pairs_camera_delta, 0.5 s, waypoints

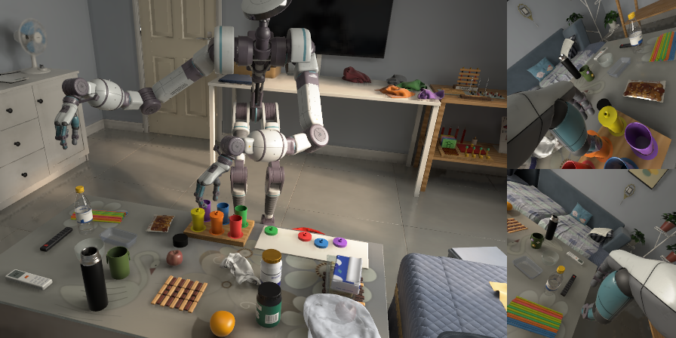R -796 -112 1685, -4 94 34, -19 33 -92, 27, tips 21 25 153, 22 90 154, 9 54 93. L -190 131 1649, -3 91 40, 67 -28 69, 51, tips 21 -23 154, 30 -95 155, 6 -93 155. Camera 967, 3 -91 -41

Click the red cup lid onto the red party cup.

R: position x=+0 y=+1 z=+0 rotation rx=+0.1 ry=+0.0 rz=+0.1 thumb thumb_x=+0 thumb_y=+0 thumb_z=+0 index index_x=+0 index_y=+0 index_z=+0 middle middle_x=+0 middle_y=-1 middle_z=+0 | L: position x=+127 y=+7 z=-8 rotation rx=+0.5 ry=-7.0 rz=-3.3 grip=+17 thumb thumb_x=+0 thumb_y=+9 thumb_z=+0 index index_x=+0 index_y=-6 index_z=-1 middle middle_x=+0 middle_y=-9 middle_z=+0
